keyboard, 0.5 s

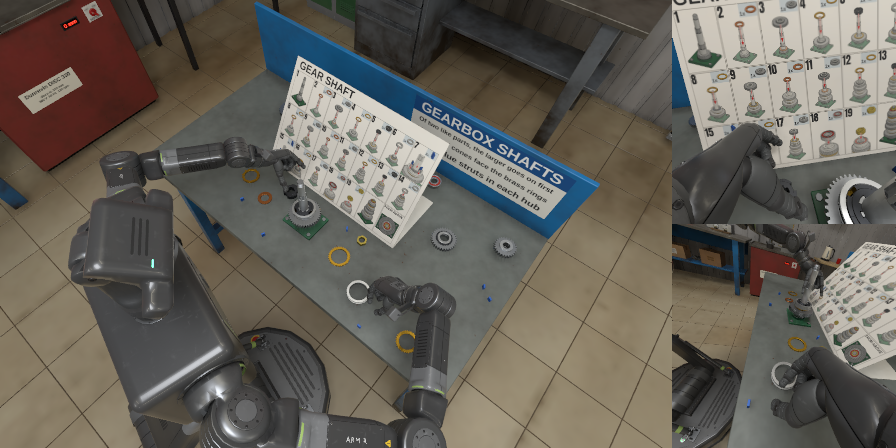R 95 1049 357, -33 93 -17, -47 0 88, 9, tips 15 29 125, 15 64 126, 6 44 74, -10 40 66, -21 39 59. L -146 1048 797, 44 86 -25, -50 0 -87, 63, tips 15 6 125, 15 -100 126, 6 -44 74, -10 -41 66, -22 -39 60. Base. Camera 1924, -1 86 51, 100 1 0

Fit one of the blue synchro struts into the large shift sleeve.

R> a10 f26 s22 i1 q16 l1 x1 L> x1
